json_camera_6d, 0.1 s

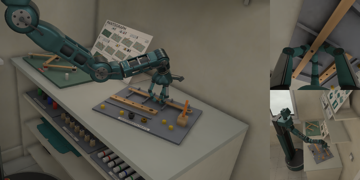R 116 46 1292, -12 89 43, -49 32 -81, 26, tips 0 -26 153, 18 10 151, -15 9 152. Base. Camera 1393, 12 -90 -43
{"arm": {"position": [0.116, 0.046, 1.292], "rotation": [0.862, 0.307, -0.403, -0.493, 0.324, -0.808], "gripper": 0.026, "thumb": [0.000, -0.026, 0.153], "index": [0.018, 0.010, 0.151], "middle": [-0.015, 0.009, 0.152]}, "base": [0.000, 0.000, 0.000]}

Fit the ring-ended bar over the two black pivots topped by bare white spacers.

{"arm": {"position": [0.117, 0.043, 1.290], "rotation": [0.862, 0.307, -0.403, -0.493, 0.324, -0.807], "gripper": 0.011, "thumb": [0.000, -0.020, 0.151], "index": [0.015, 0.008, 0.150], "middle": [-0.011, 0.006, 0.150]}, "base": [0.000, 0.000, 0.000]}
